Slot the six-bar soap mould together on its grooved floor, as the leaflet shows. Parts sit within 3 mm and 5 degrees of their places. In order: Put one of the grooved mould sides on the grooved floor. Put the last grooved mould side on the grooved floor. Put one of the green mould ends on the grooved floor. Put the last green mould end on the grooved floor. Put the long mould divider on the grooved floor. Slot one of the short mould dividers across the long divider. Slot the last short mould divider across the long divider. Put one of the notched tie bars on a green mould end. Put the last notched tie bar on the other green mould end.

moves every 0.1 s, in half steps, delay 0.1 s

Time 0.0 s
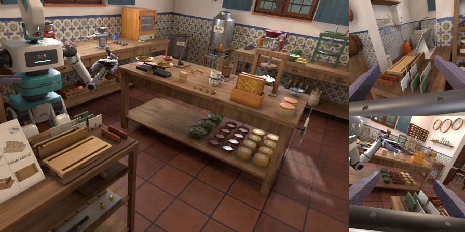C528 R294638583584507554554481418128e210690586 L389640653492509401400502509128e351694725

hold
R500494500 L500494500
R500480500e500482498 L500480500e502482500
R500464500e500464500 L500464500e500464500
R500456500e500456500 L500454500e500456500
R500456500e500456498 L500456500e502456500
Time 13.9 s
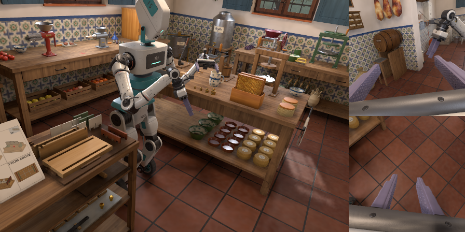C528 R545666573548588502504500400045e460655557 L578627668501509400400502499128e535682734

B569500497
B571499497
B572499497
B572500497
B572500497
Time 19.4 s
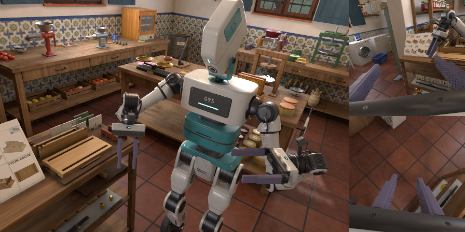C528 R458666445500588452400500501045e447655537 L552627409400509504504502600128e619682448

B526498429
B526498431
B525498434
B523499438
B522499442
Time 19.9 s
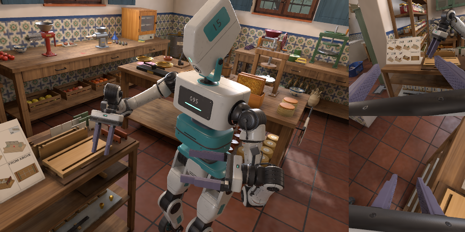C528 R429666467487588453404500527045e443655557 L510627407405509529530502595128e586682428

B520499445
B519499450
R500500500 B517499454
L502500498 B516500459
B514500463
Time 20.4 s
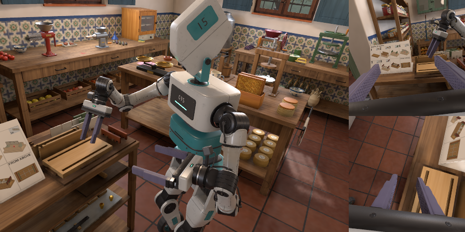C528 R412666487478588457411500545045e443655572 L480627412412509547548502588128e559682418

B512500468
B510499473
B508500478
R500500498 B506500483
R501500496 L502500498 B504500488
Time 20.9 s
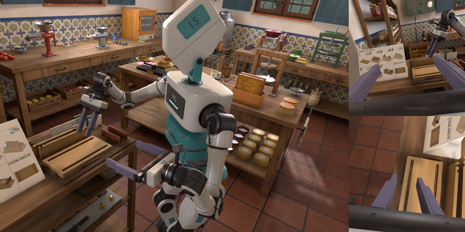C528 R405666499474588459416500554045e444655580 L464627418418509556557502582128e545682415

B503500493
hold
hold
hold
hold
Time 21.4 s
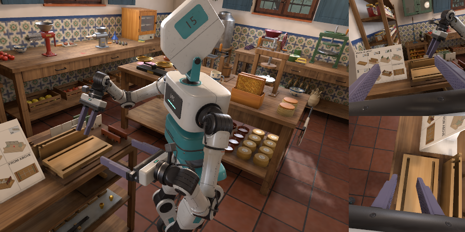C528 R403666500473588460417500556045e444655580 L462627418419509558558502581128e543682415

hold
R486474508500500500473e486470512
R470456519e474440530
R449474533502500498500e481446537
R433508544502502498500
